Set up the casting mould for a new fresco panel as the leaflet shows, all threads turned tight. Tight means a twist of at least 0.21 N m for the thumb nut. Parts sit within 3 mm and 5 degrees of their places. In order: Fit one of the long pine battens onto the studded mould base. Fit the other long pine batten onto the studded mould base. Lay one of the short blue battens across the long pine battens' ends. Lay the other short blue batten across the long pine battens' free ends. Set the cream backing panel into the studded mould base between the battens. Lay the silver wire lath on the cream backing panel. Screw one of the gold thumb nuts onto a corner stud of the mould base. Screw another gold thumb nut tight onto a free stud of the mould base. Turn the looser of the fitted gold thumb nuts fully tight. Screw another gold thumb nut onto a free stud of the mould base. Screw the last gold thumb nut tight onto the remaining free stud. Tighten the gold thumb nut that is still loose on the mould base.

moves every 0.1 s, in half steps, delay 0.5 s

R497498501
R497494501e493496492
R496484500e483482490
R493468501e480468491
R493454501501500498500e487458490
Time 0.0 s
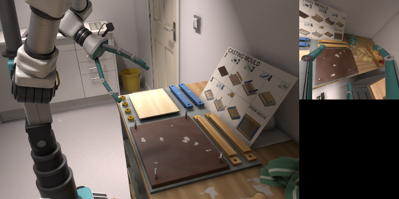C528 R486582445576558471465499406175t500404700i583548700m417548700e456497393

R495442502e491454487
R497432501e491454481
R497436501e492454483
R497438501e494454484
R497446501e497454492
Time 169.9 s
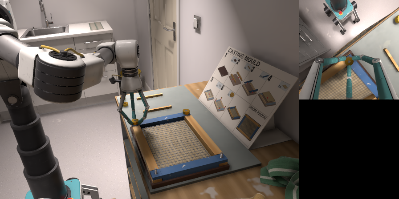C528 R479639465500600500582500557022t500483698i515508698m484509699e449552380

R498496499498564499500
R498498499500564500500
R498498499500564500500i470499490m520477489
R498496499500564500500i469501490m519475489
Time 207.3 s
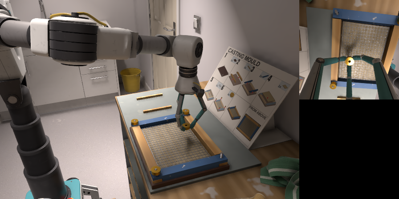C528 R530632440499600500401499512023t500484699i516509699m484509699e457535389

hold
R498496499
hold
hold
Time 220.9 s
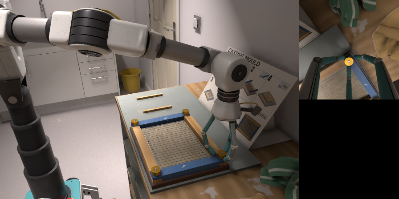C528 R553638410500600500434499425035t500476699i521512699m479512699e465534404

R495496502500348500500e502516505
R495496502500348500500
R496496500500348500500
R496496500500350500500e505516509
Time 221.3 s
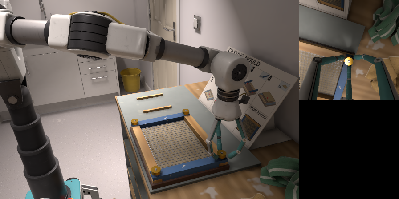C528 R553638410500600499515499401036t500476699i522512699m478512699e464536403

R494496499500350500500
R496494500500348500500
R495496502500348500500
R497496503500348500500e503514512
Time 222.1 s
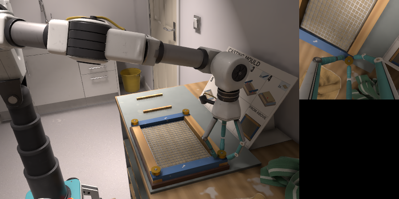C528 R553638410500600500593500536036t500476699i522512699m478512699e463539401

R495496502500348500500
R495496502500348500500e504510511
R495496502500350500500
R497496503498350499500
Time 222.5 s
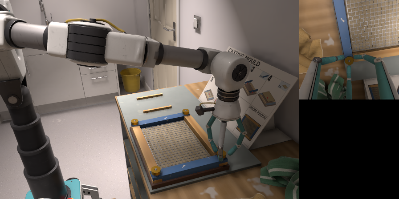C528 R553638410500600500530500595036t500476699i522512699m478512699e463540400

R497496503498348499500
R495496502498356499500t500501500i497499500m502499500e505508509
R496496500500394500500t500504500i496498500m504498500
R495496502500440500500i496498500
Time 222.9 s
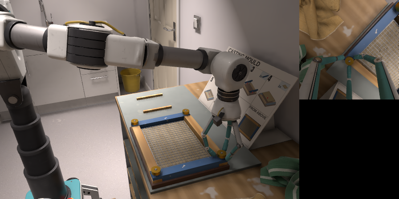C528 R552638410500600500444500583036t500476699i522512699m478512699e463541400

Rt500503500i496498500m504498500
Rt500503500i497498500m504498500
Rt500503501i499500500
Rt500506498i490494496m509495497
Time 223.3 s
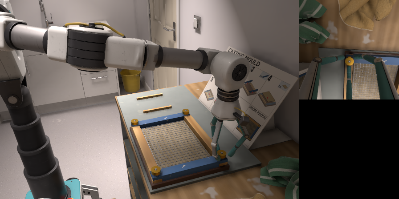C528 R553638410500600499400500509036t500476699i521512699m479512699e462542400

Rt500514495i480488492m519489492
R496496500500508500500t500516493i477487490m522487490
R495494502500550500500m522488491
R495494502500598500500t500516494i477487490m524487490
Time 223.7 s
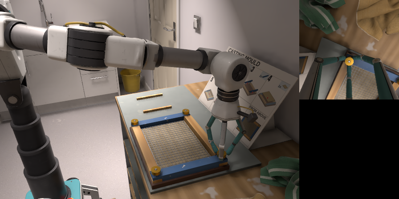C528 R553638410500600500402500483026t500480699i517510700m483510700e463542400

R495494502500634500500t500518494i474487489m525485489e503500512
R495494502501648498500t500511497i480493493m517488493
R497494503498650499500
R497494503498652499500e504500515
R497494503500652500500i480493493
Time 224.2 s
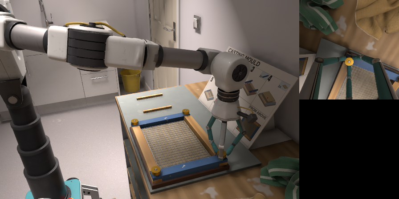C528 R553638410500600500400500490022t500482698i516508699m484509699e463542400

R497494503501652498500t500513496i478492492m518487492
R497494501501652498500t500515495i475491491m521486491e507498514
R497494501498652499500t500518494i473490489m523484489
R497494503498652499500t500519494i471489489m525484489
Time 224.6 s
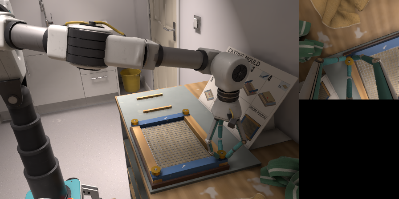C528 R552638410500600500425500566023t500482698i516508699m485510699e463542400

R497494503500652500500
R497494501501652498500e507498514
R497494501501652498500
R497494501498652499500
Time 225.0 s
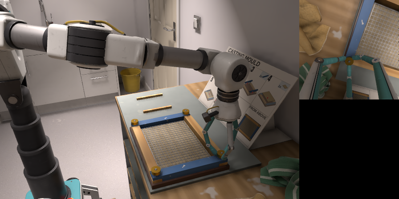C528 R552638410500600500504500600023t500482698i516508699m485509699e463541400

R497494501498652499500t500518494i472491489m524484489
R497494501500652500500e505500518
R496494500501652498500
R496494498499652497500
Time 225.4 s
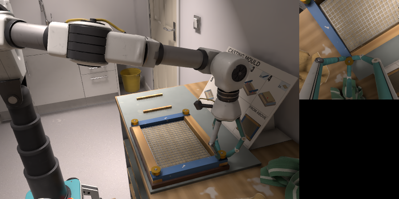C528 R552638410500600500581500559022t500482698i516507699m485509699e463540401

R496496500498652499500e505496518
R496494500500652500500
R496494500500652500500
R496494500501652498500
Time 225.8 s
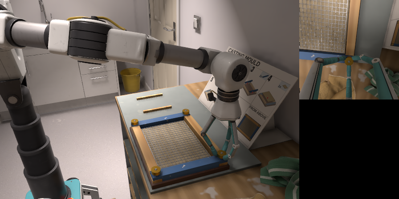C528 R552638410499600500597500474022t500482698i515508699m484508699e464539402

R496494500498652499500e503498517
R496494500498652499500
R495494502500644500500t500514495i480493492m520489492
R495494502501604498500t500505499i493497498m507496498e507500514
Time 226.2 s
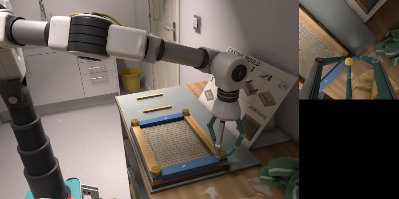C528 R553638410500600500540500408022t500482698i515508699m484508699e464537403

R495494502501558498500t500499500i501500500m499500500
R495494502500522500500t500498500i501500500m499500500
Rt500498500i501501500m499500500
Rt500498500i501501500m499500500
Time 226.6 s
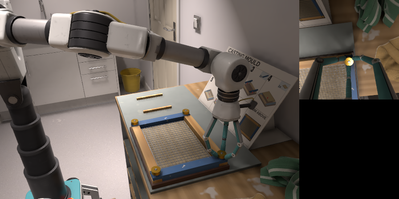C528 R553638410500600499454499411022t500482698i514508699m483508699e464535404

Rt500498500i502502500m498500500
Rt500499500
R495496502498492499500t500499501i503502500m499501500
R495496502498450499500t500498501i503501500m499502500
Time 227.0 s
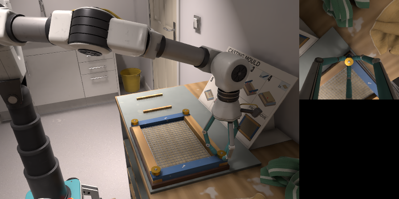C528 R553638410500600500419500442026t500481698i516509699m481510699e465534405

R495496502500402500500t500498501i502501500
R493496501500366500500t500498500i501501500e502518501
R494496499500354500500
R494496499500350500500t500499500
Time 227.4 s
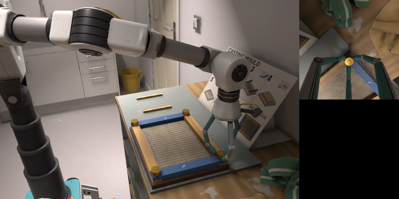C528 R553638410500600500418500442031t500479698i518511699m479510699e465534405

R495496502500350500500
R495498502500348500500e502518505
R495496502500348500500
R495496502500348500500
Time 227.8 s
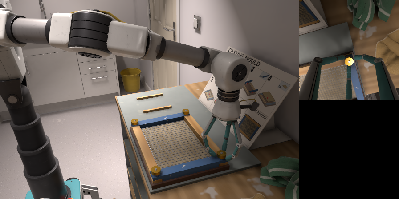C528 R553638410500600500461500408036t500476699i521512699m479512699e464535404

R495494502500350500500e502516505
R496496500500350500500
R496496500500350500500
R495496502500348500500e501514507
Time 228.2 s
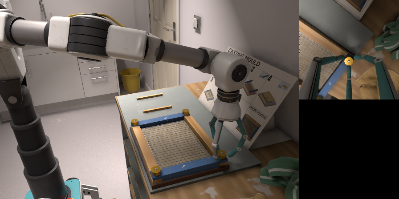C528 R553638410500600500547500412036t500475699i521513699m479512699e464537402

R495496502500348500500
R497496503500348500500
R497496503498348499500e506512511
R495498502498348499500
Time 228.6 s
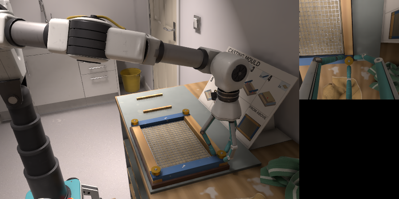C528 R553638410500600500598500481036t500475699i521513699m479512699e463538401

R495496502498356499500t500502500i498499500m502499500
R495496502500396500500t500504500i496497500m504498500
R495496502500442500500t500504500m504498500
R496496500500478500500t500504500i496498500m504498500
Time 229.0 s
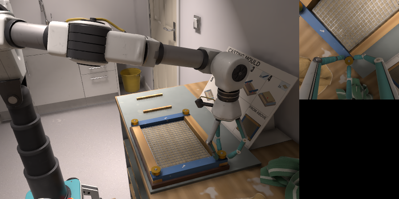C528 R553638410500600500576500565036t500475699i521513699m479512699e463540401

R495496502t500501500i499499500m501500500
Rt500506498i492495497m508496497
Rt500509497i488492495m512493495
Rt500509497i487492495m513493495
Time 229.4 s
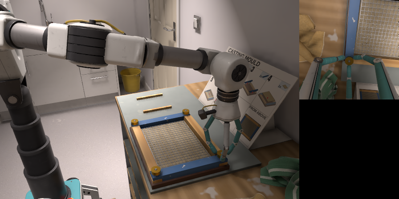C528 R553638410500600500511500599030t500478699i518511699m481510699e463541400

R495494502500506500500t500512496i483490494m516491494
R495494502500542500500t500513496i482489493m517490494
R495494502500582500500e505502513
R495494502498612499500i481490493
R495494502498622499500t500513496m517489493e506496516
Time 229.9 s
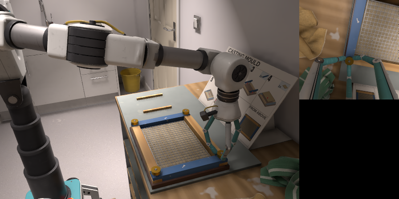C528 R553638410500600500505500600024t500481699i516510699m484509698e463541400

R497496503500626500500
R497494503501626498500t500514495i479490492m518488492
R497496503501626498500t500515495e507500514
R495494502501626498500t500516494i477490491m520487492
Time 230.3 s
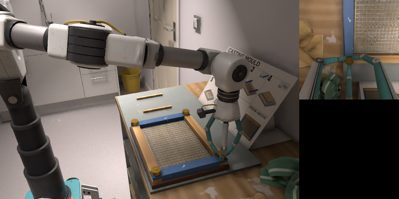C528 R552638410500600500533500594023t500482698i516508699m485509698e463541400

R497494501500626500500t500517495
R497494501500620500500t500518494i475489490m522486491
R497494501500586500500t500519493i474488489m524485489
hold
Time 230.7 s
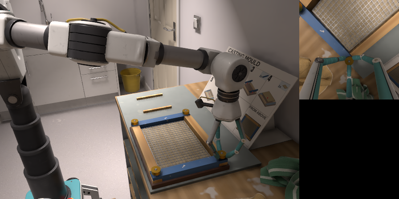C528 R552639410500600500588500548023t500482698i516508699m485509698e463540401

R496494500i474489489
hold
R496494500498500499500
hold
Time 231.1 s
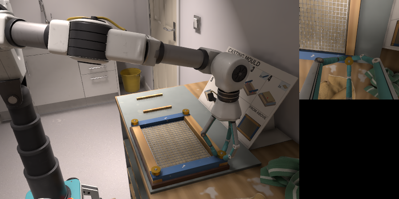C528 R552639410500600500597500477023t500482698i516508698m485509698e463539402

hold
R496494500500522500500e504498515
R496494500500542500500
R496494500500558500500
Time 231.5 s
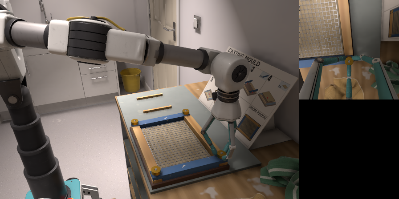C528 R552639410500600500594500466022t500482698i515508698m485509698e463539401

R497494501500562500500i473490489m524483489
R496494500501562498500
R496494500501564498500
R496494500498564499500
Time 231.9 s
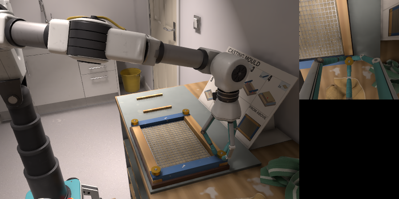C528 R552639410500600500592500460022t500482698i516508698m485509698e463539402

R496494500500564500500
R496494500500564500500i472492489e508504517
R496494500500564500500
R496494500498564499500t500518494i471494489m522480489
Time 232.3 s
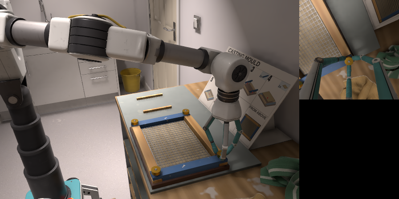C528 R552639410500600500572500431022t500482698i515508698m485509698e464538402

R496494500498564499500
R496494500499564497500i469497489m521478489
R496494500501560498500
R496494500500542500500i468500489m520475489e502502514
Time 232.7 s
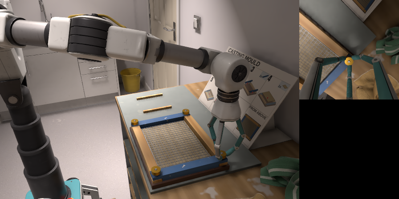C528 R552639410500600500542500409022t500482698i516506698m486510698e464537402

hold
Ri468503489m518473489
R493494501500504500500m518472488
Ri468504489m517471488
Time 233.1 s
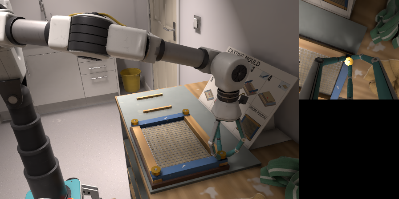C528 R553639410500600500506499400022t500483698i516504698m487512698e464537403

hold
R493494501500506500500i468505489m517470488
R493494501500532500500
R493496501500558500500m516469487
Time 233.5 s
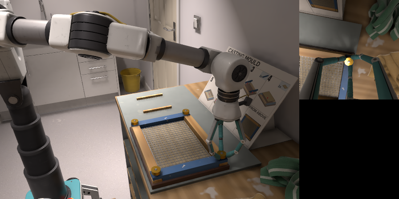C528 R553639410500600500492500400022t500483698i516504698m487512699e464536403

R493496501498554499500
R493494501498534499500
hold
R498494504i492488496m514470489
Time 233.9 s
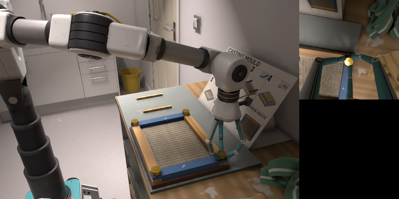C528 R553639410500600500491500400022t500482698i516504698m486512699e464536403

Ri499481497m514474490
R500496504501504498500
R501496503501522498500t500520493i501483498m517487492
R502498501500538500500t500517494i505485500m519508496
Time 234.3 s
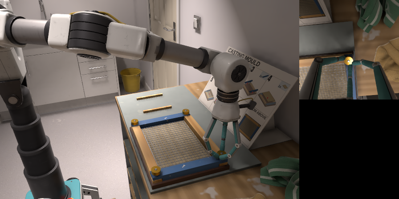C528 R552639410500600499465499406021t500480698i494515692m488510697e464536403

R500498500500536500500t500513496i508487502m509515502
Rt500511497i510488503m506515503
Rt500508498i511487503m504515503
Rt500505499i512488503m501515503
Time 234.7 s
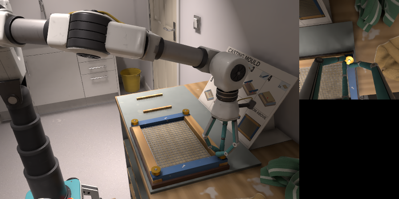C528 R552638410500600499463499407021t500482698i490512690m490485692e464536403

Rt500503499i515489504m499517504
R501500494t500501500i517491505m496518505
R501492494t500499500i519491505m495519505e501498507
R501482494501500498500e499490502
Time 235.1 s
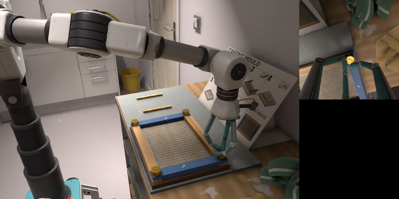C528 R552638411499600500448499415018t500484698i494516692m493488692e464536404

R501470494t500504500i516490505m499516505
R502462496t500507499i508488502m506505501
R498468504t500507499i497493499m507497499
R496474505t500497501i505502502m495503502
Rt500495502
